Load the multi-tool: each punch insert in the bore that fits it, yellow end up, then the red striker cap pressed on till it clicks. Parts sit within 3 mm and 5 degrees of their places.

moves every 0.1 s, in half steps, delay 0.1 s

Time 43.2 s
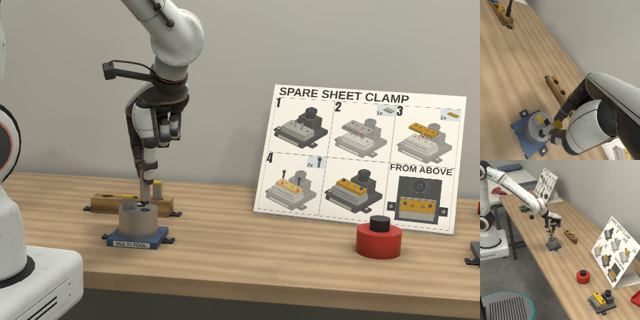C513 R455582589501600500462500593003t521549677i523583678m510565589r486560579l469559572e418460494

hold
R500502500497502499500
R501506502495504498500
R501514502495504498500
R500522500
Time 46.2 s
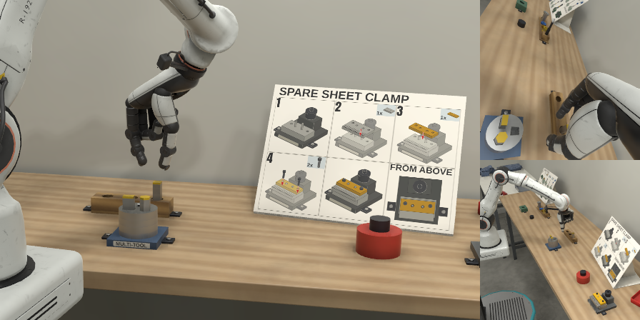C513 R456581615502600499416502555020t521538677i522596679m509563602r486558589l470555582e435472523

R499518577503450503500m500500502r500500503
R501532561503460501500r500500503
R499544538501474502500
R499540518501486502500
R500528504
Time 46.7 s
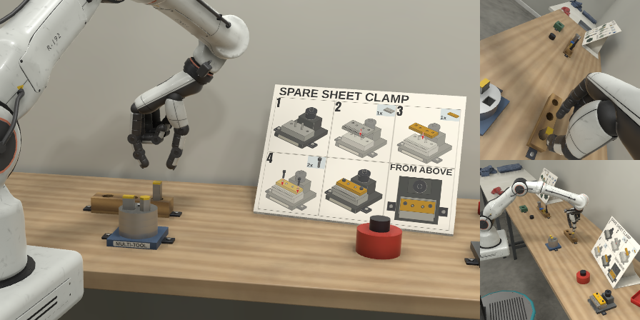C513 R456587633500600500401500515020t521538677i522596679m509562605r486557594l470555584e443493546

R500512500
hold
R499498498
hold
Rt500503500i499497500
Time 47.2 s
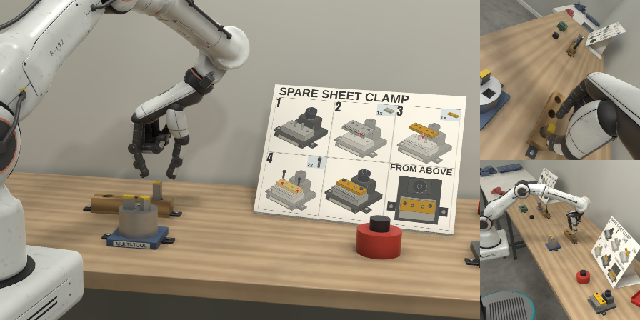C513 R456592634500600500401500513020t521538677i522596679m509562605r486557594l470555584e443496548

R499510498t501507500i500493500
R499526498t500506500
R499534498t500506500i501492500
R499528498502500499500t500505500i501493500
R499518498t500505500i501493500
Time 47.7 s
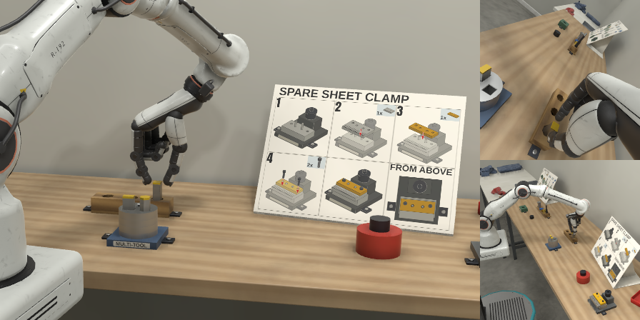C513 R456596634500600500401500513009t521544677i522588679m509562605r486557594l470555584e444497549

Rt500506500i501493500
Rt500506499i500498499
R501498497t500504498i500495498r499500499
Rt501508497i501490496m500500496r499500496l500501497
Rt501511496i502486495l501500496
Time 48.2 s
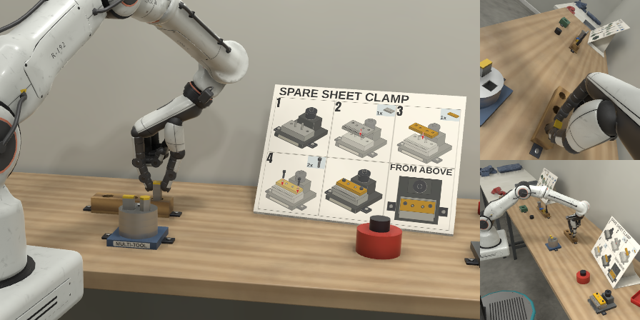C513 R456599634500600501401500513002t521550677i522583679m509562605r486557594l470555584e444498549

Ri502487496m500500495r500500496l501501496
Rm500500495r500500496l501501496
Ri502489497r500501496
Rm500500496r500501496l500501497
Ri502488496m500500496r500501496l500501497
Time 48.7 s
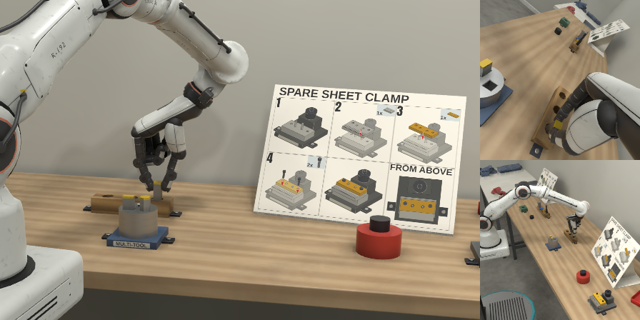C513 R456599634500600501401500513001t521549676i523582678m509562598r486558587l470557578e444498549

hold
Rm500500496r500501496l500501497
R499478498
R499452498m500500496r500501497l500501498
R499422494
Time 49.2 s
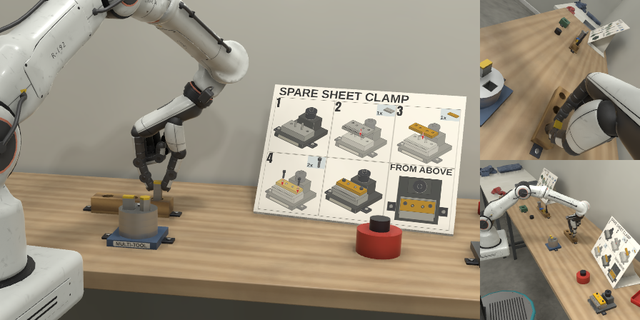C513 R456598634500600501401500513001t521549676i523581678m509563593r486559581l469559574e444497549

R499404487m500501497r499502498l500501499
R497410464
R493432435
R491458410
R489482396
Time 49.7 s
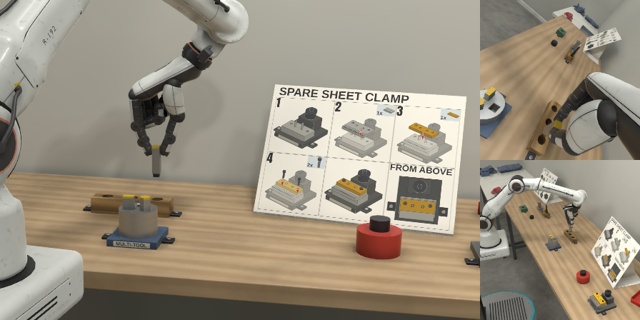C513 R455578629501600502401500513002t521549676i523581678m509564589r485560579l468560572e440485539

R489498391
R490504397
R492514416
R493528440
R496534467
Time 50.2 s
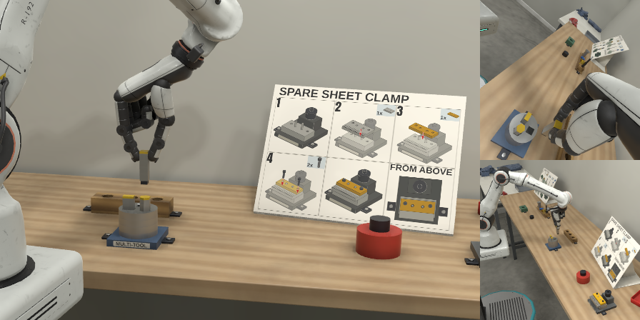C513 R452576600501600502401500514002t521549676i523581678m509564589r485561579l468560572e434471521

R498528486
R500516496
R499504498
hold
hold
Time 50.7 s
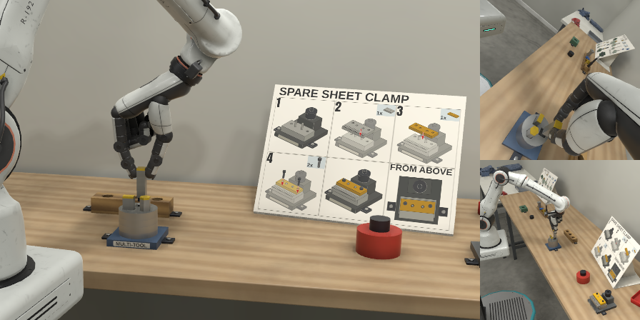C513 R452582596500600501401500513002t521549676i523581678m509564589r485561579l468560572e434471521

R499502498500504500500
R497506499500508500500
R498514496500506500500
R498520496
R499526498
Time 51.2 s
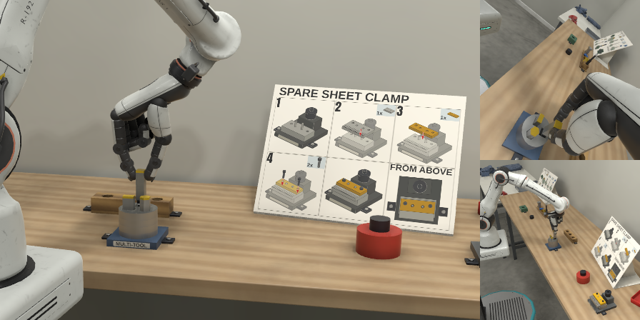C513 R452584596500600500401500517002t521549676i523581678m509564589r485561579l468560572e434471521

R499530498
R499530498
R499526498
R499520498
R501516497
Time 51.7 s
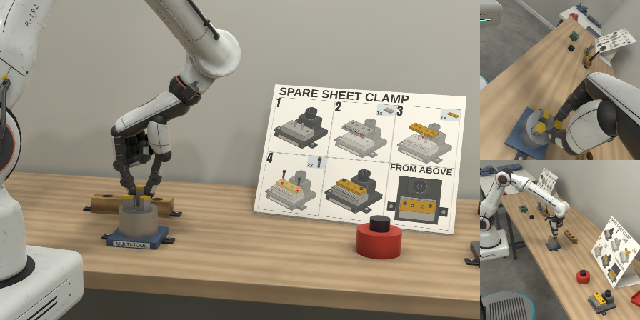C513 R452592596500600500401500517002t521549676i523581678m509564589r485561579l468560572e436473524

hold
R499500498
hold
hold
Rt501508498i501492498
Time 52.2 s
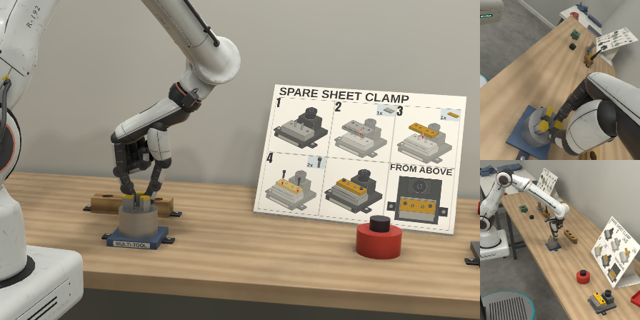C513 R452595596500600500401500517002t521549676i523581678m509564589r485561579l468560572e437474525

R499496498t500503499i500497499
R499494498t500499500i500501500
R499492498t500499500
R501478497t500498500i500502500
R503460497500502500500t500498500i500502500
R515444495500506500500t500495500i499507500m500499502r500499502l500499502
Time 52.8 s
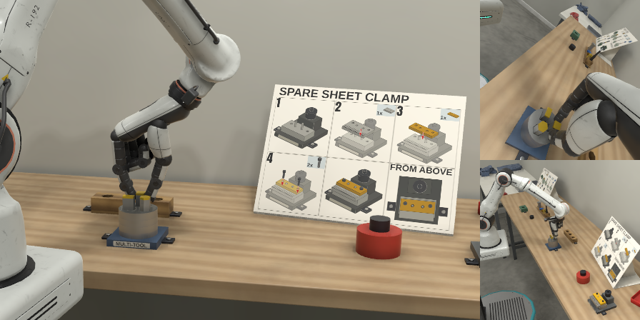C513 R452593596500600501401500517005t521547677i523583679m509564589r485561579l468560572e436473524

R534442494500512500500t500490500i498512500m500500503r501496504l501497506
R568458492500520500500t500485500i499516500m500498510r500498509l501498504
R593482487498528501500t500484500i499516500m500499506r500499506l501498507
R607496485498534501500t500490500m499499510r500500504l500500504
R609500485500538500500m499500508r500500503l500501504
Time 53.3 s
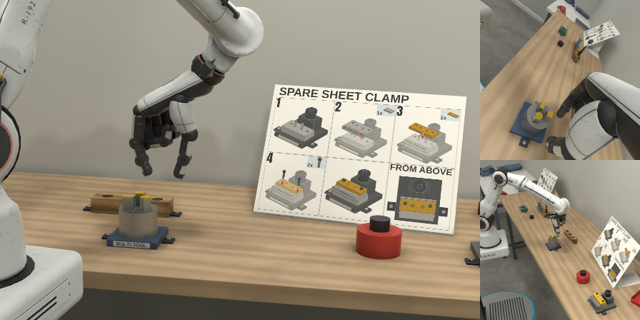C513 R465581595500600501405500532029t521531677i521601679m509562597r486558587l469557578e439471518

R610500487501540497500r500500503l501500502
R608500487501542497500r500500503l501500502
R607500485499544498500r500500503l501499501
R611500484499546498500r500500503l500499501
R610498487501546497500l500499501
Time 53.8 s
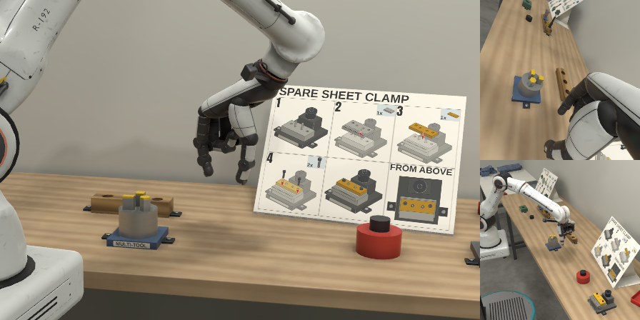C513 R495581591499600500424500565036t521527677i521607679m508562605r486557592l469557583e450475516

R610500487502548495500
R608500487500548496500l501499501
R607500485501546497500
R607500485501544497500
R610500487500544496500
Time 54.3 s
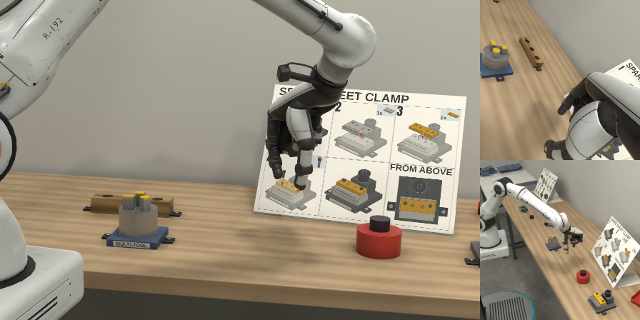C513 R525581588499600500459500591036t521527677i521607679m508562605r486557594l470555584e460481512

R610500487500542496500
R608500487502538495500
R604506487502534495500
R592518490500530496500
R567532494500522496500
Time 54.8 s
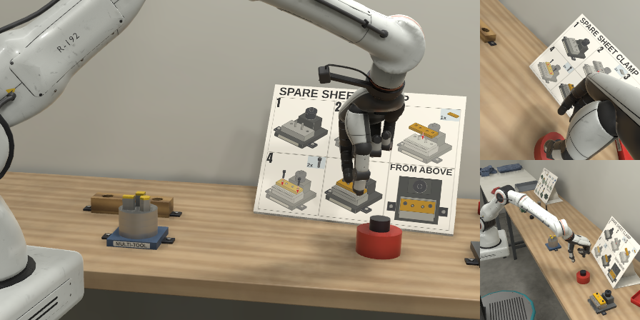C513 R555581584499600500495500600036t521527677i521607679m508562605r486557594l470555584e471490511

R542542497500514496500
R518536496
R504526498501502497500
hold
R496504500501500497500
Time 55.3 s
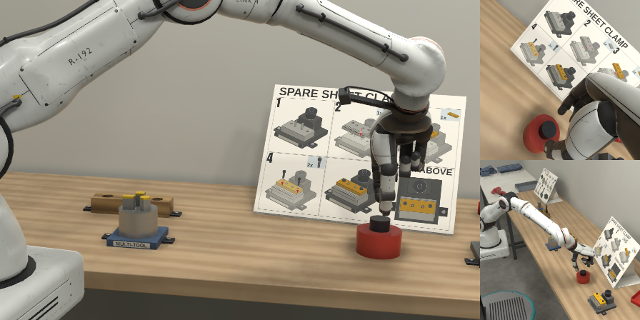C513 R566590583500600500506500600036t521527677i521607679m508562605r486557594l470555584e477497512

hold
hold
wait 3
R496496500
hold
hold
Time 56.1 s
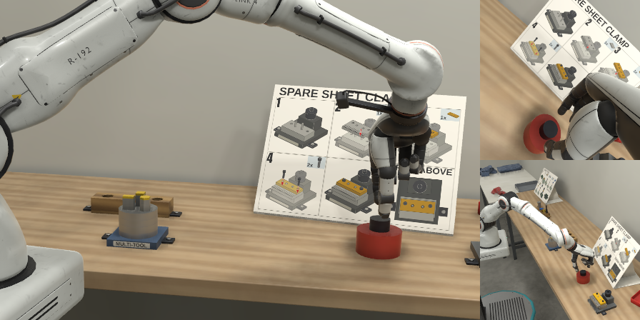C513 R565591583501600500507500600036t521527677i521607679m508562605r486557594l470555584e477497512

hold
R499516498t500505500i500493499
R500534500
R499542498t500505500i500494500
R497532499t500504500i500496500m500500501
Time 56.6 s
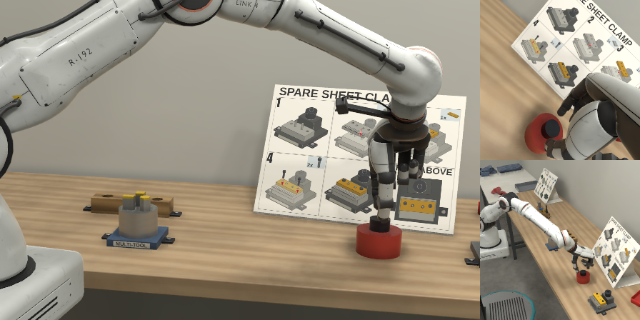C513 R565594583501600500506500600032t521529677i521603678m508562605r486557594l470555584e478498512

R497518499t500504500i500495500
Rt500504500i500494500
Rt500504500
Rt500504500i499495500
Rt500504500i500494500
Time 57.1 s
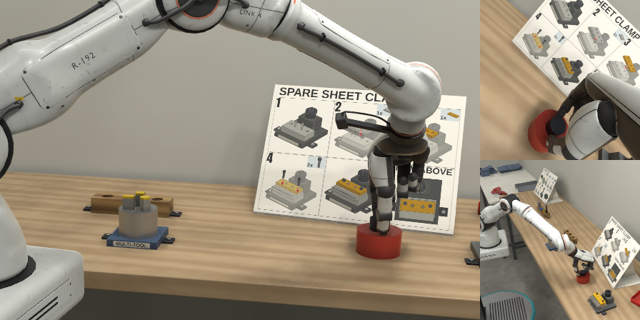C513 R566600583501600500506500600021t521536677i522596678m509561605r486557594l470555584e479500513

Rt500505500i500494500
Rt501505499i501494498m500501499r500500499l500500499
Rt501510497i501489496m500500496r500500496l501501497
Rt501515496i502485495m500500495l501501496
Rm500500495r500500496l501501496
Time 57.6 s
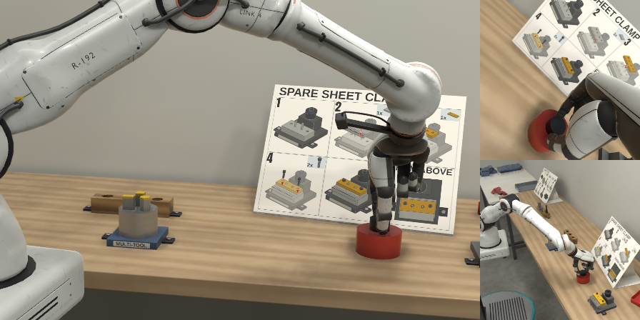C513 R566600583501600500506500600017t521539676i522593678m509562603r486557591l470556582e479500513

Ri502485496m500500495r500500496l501501496
Rm500500496r500500496
R497492499m500500496r500501496l500501497
R497470499m500500496r500501496l500501497
R495442498m500500496r500501496l500501497
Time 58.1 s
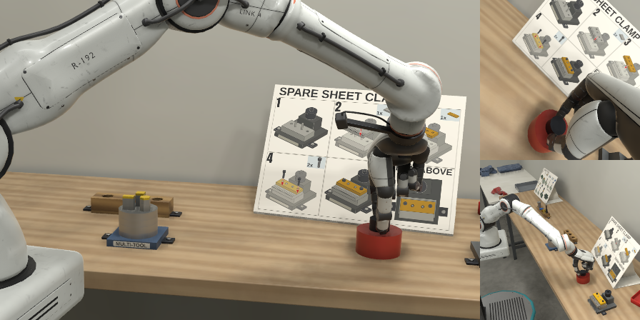C513 R565600583501600500506500600017t521539677i522592678m509562596r486558585l470557577e479500513

R485416500500498500500t501515496m500500496r499501496l500501497
R468404501500494500500
R441412504500492500500m500501497r499502498l500501498
R418430503500492500500
R399456505499492503500
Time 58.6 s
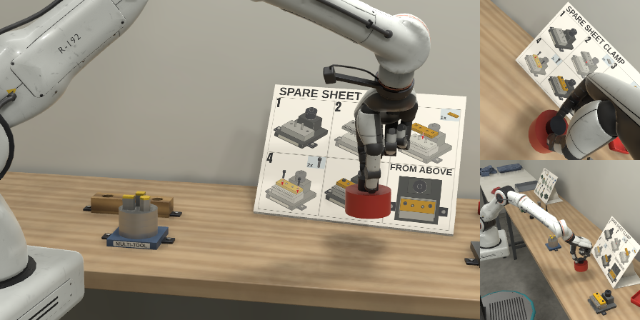C513 R556579584501600501502499600017t521539676i521593678m509563590r486559580l469559573e471489510

R394474507499492503500m500501499r500502499
R391490506499490503500
R390494507500490500500
R389496505499490503500
R387494506499488503500
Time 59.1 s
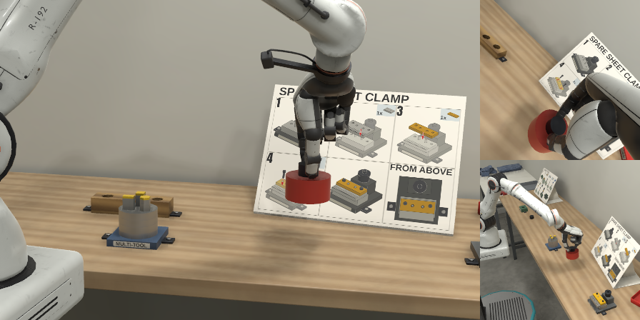C513 R528575586502600501494499600018t521539676i521593678m509564589r486561580l469559572e452473507

R391494506499488503500
R390496507499488503500
R391496506501490502500
R391496506501490502500
R389496505499490503500
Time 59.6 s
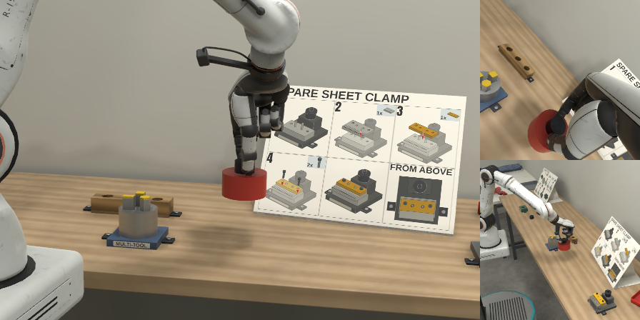C513 R498575588502600501484500599018t521539676i521593678m509564589r486561580l469559572e435465502

R391496506499490503500
R391496506501490502500
R393494506501490502500
R398496506501492502500
R407496506499494503500
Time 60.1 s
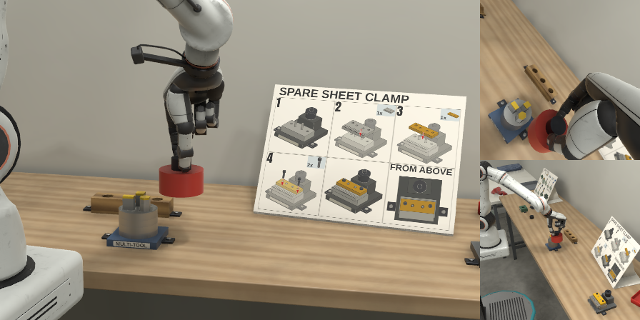C513 R469575590502600500475500597018t521539676i521593678m509564589r486561580l469559572e420460495

R419500505499494503500
R436502504
R459504501
R478506499
R493504499
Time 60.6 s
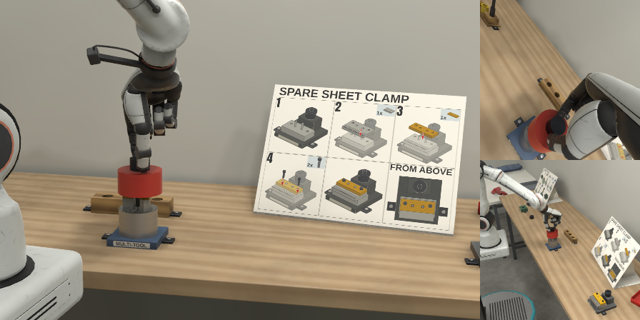C513 R452577591501600500473501596018t521539676i521593678m509564589r486561580l469559572e413459490

hold
hold
hold
hold
R502498499
hold
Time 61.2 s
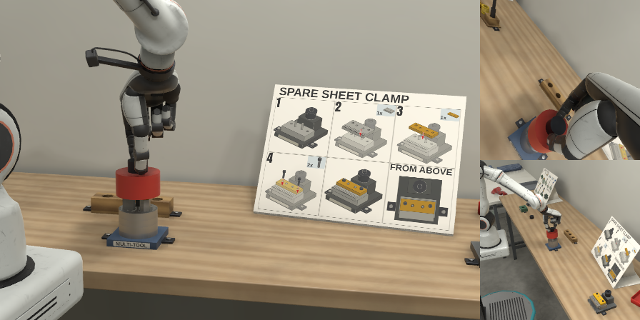C513 R451577592501600500473500596018t521539676i521593678m509564589r486561580l469559572e414459490

hold
hold
R501508497
R499520498501500502500
R499524498
R500520500
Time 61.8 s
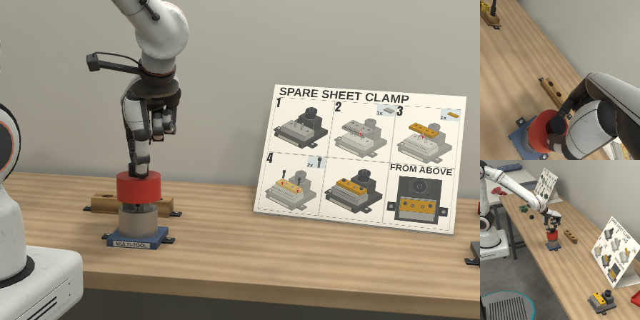C513 R452579592501600500472500596018t521539676i521593678m509564589r486561580l469559572e415459492

R499518498
R499518498
R499516498
R501514497
R501514497
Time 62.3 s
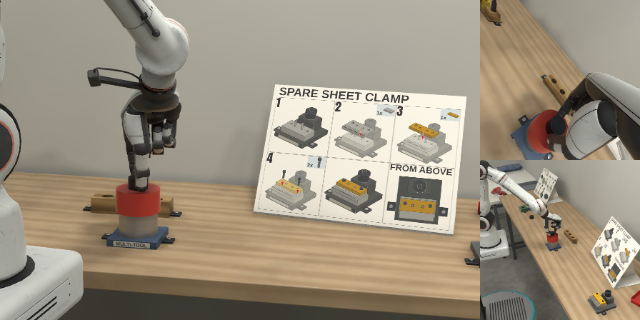C513 R451586592500600500473500596018t521539676i521593678m509564589r486561580l469559572e417460495

R500516500
R499522498
R499528498
R501528497
hold
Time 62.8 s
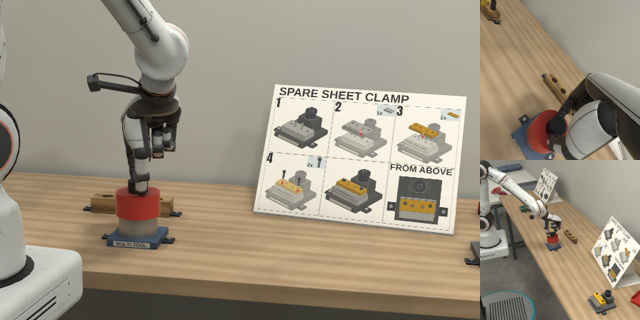C513 R451587592500600501473499596018t521538676i522592677m509564589r486561580l469559572e418460496

hold
R501516497
R501506497
R501498497
R501490497
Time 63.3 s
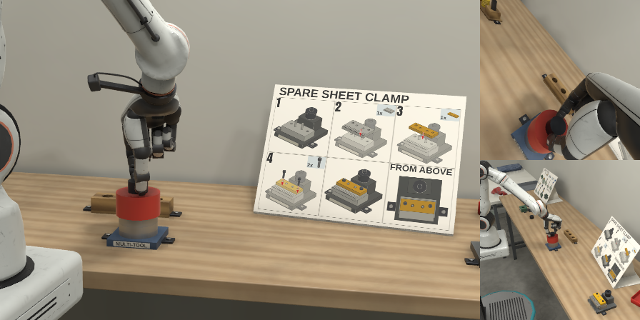C513 R451587592500600500472500596018t521538676i522592677m509564589r486561580l469559572e418460496

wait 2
R500496500t501511498i502489497
R500498500t500504499i500496499
Rt500499500i500501500
R499494498i500502500
R501484497t500499500i500502500
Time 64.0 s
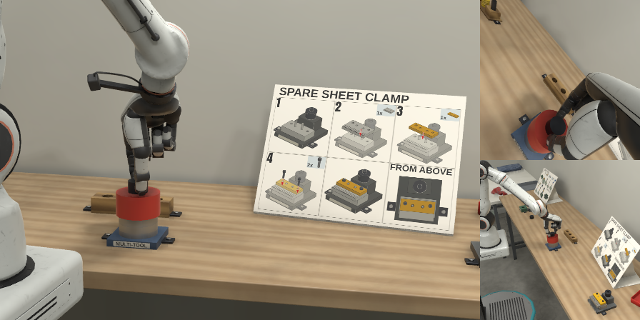C513 R451587592500600500473500596020t521537676i521594678m509564589r486561580l469559572e418460496

R501472497t500498500i500502500
R498454496t500494500i500506500m500499503r500499502l500499502
R497436493t500489500i500511500m500499508r500500505
R493426479t500485500i500516500m500499508r500497508l501497507
R491428469m500500509r500498505l501499504
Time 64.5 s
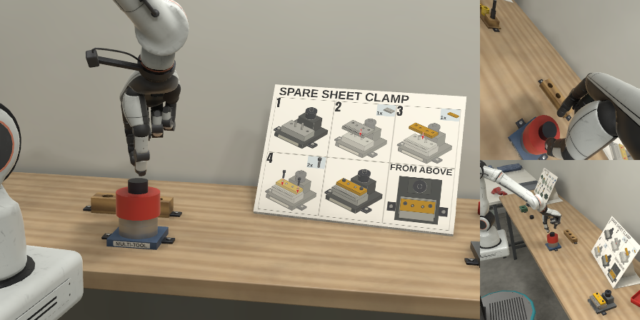C513 R451575591500600501473499596033t521529676i521603678m509563594r486561583l469558574e413459490

R489442470i500507500m500500508r500496506l501498507
R491460474m500499507r500498505l501499506
R494482485
R498496495r500500503
Rr500501502l500500501
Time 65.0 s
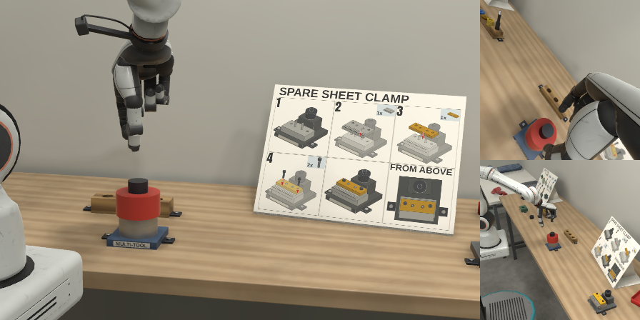C513 R449564585500600501473499596046t521520676i521613678m509562605r486556592l470556584e405459479

Rm500500501
hold
hold
hold
hold
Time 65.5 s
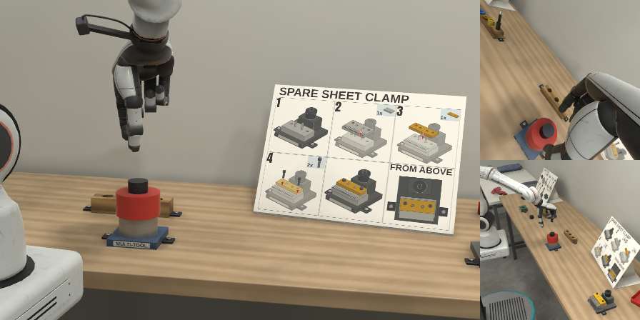C513 R449564585500600500473500596046t521519676i521613678m509561606r486557594l470556584e405459479

hold
hold
hold
hold
hold
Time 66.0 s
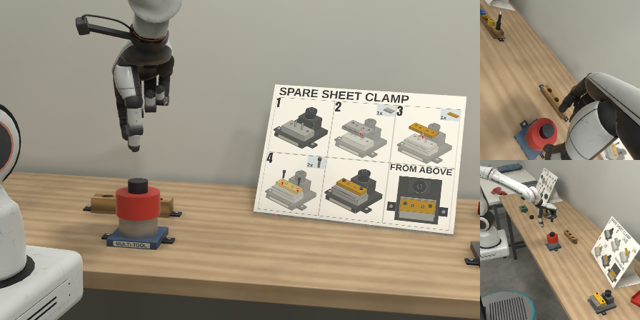C513 R449564585500600500473500596046t521519676i521613678m509561606r486557594l470556584e405459479

done
